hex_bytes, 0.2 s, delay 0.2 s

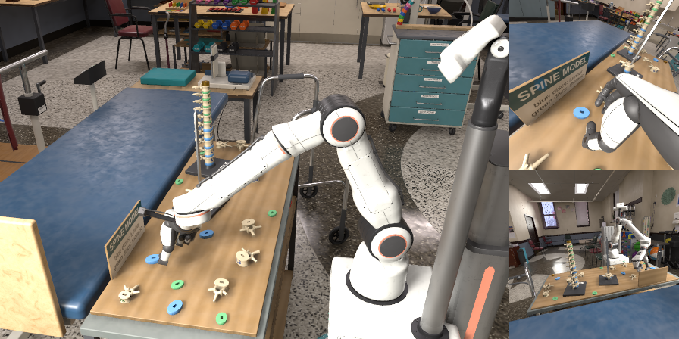R -267 855 1066, -34 94 -3, -6 1 100, 26, tips 23 33 155, 24 100 156, 9 62 106, -14 57 94, -30 55 85. Base. Camera 903, 0 48 88, 100 0 0

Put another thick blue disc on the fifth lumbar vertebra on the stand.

83981382C800800800CDC800800800800800800800800800800800800800800800800800800
